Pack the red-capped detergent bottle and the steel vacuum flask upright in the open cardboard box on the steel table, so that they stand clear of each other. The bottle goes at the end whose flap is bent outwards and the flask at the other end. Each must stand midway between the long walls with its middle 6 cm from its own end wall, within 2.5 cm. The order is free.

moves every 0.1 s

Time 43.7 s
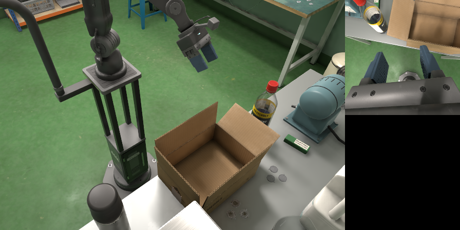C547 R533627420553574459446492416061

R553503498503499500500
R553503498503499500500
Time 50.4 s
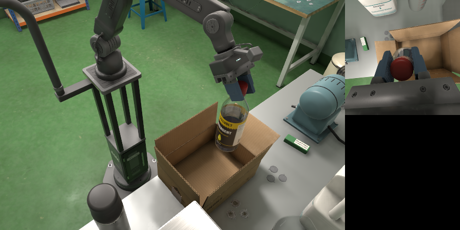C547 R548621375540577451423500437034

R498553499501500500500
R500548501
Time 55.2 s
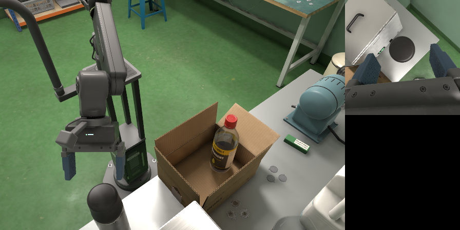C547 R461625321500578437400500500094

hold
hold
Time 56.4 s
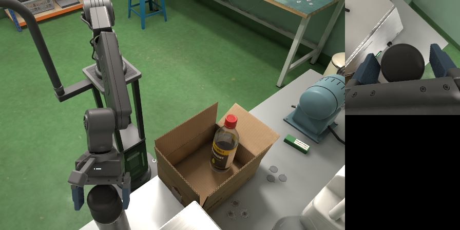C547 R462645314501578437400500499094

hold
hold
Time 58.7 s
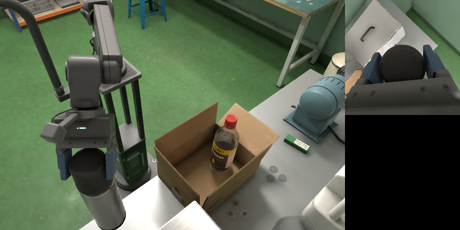C547 R462610314501578437400500499072

R500488500
hold
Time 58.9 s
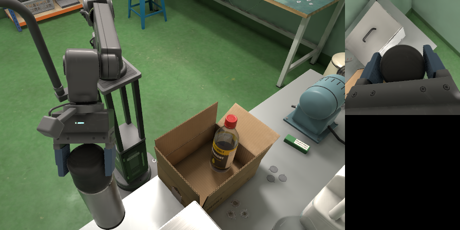C547 R462607314501578437400500499072

hold
hold
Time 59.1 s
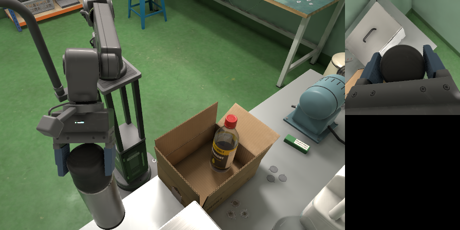C547 R462607313501578437400500499072

hold
R500492501
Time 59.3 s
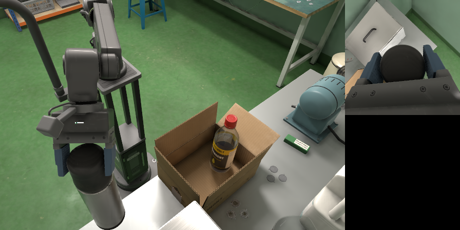C547 R462607313501578437400500499072

R501485501
R505475503
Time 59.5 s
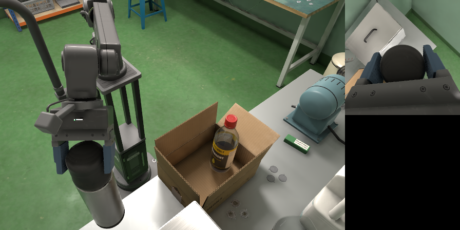C547 R462604314501578437400500499072

R510467507
R520461514
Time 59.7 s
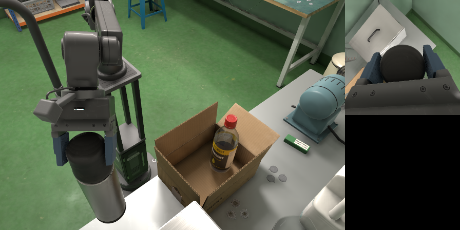C547 R464598315501578438400500499072

R530463521499499500500
R538471526499493499500
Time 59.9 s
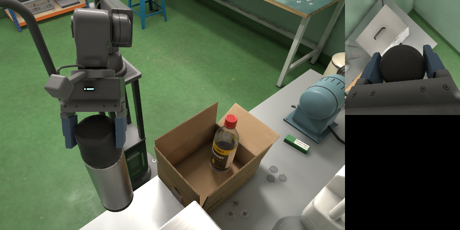C547 R471590319501578438400500498072

R541479529499487500500
R544488531500485500500
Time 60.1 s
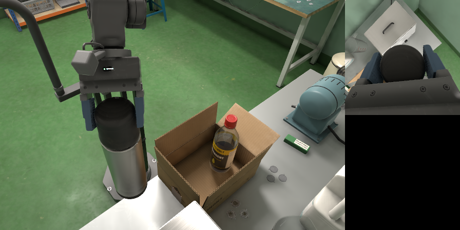C547 R480586325507578437401500489072

R546493532500486500500
R546498532500488499500
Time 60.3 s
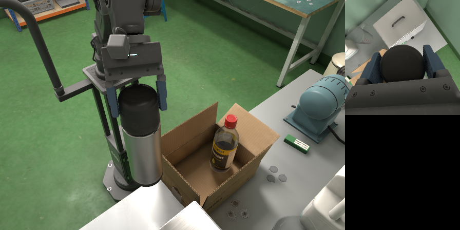C547 R490585332513578438402500478072

R546500532500489500500
R545504532500489500500
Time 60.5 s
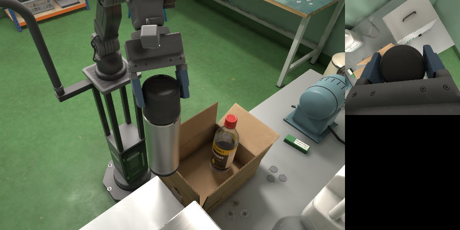C547 R500585339519577440404500470072

R544510532500489500500
R540519530500491500500
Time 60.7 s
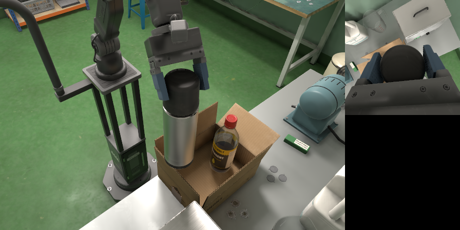C547 R510587345524577441407500462072

R534528525501493500500
R521540516
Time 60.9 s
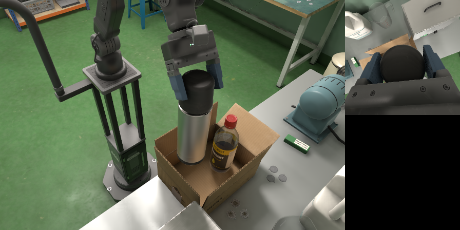C547 R517594351527577443409500458072

R509548508
R502552503
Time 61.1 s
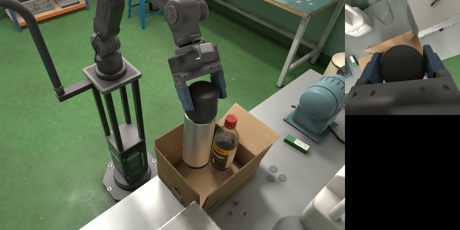C547 R520605353528577443410500457072

R500552501
R499553500
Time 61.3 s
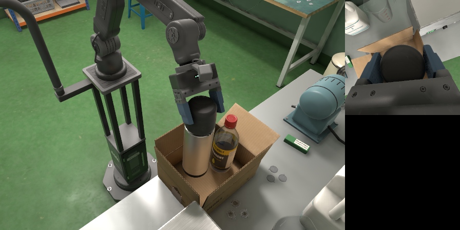C547 R520616353528577443410500457072

R499552500
R499546501
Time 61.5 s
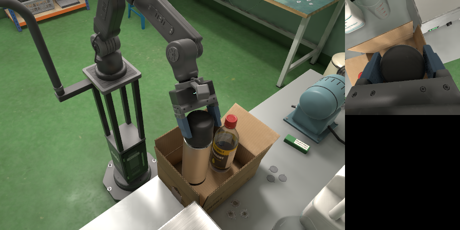C547 R520628353528577443410500457072

R499538501
R499527501
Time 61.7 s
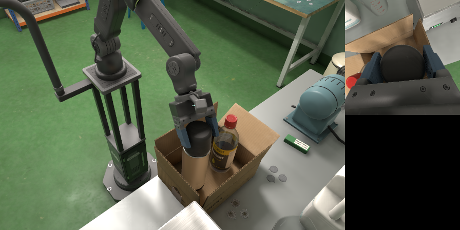C547 R520637353527577443410500457072

R500519501
R500512501
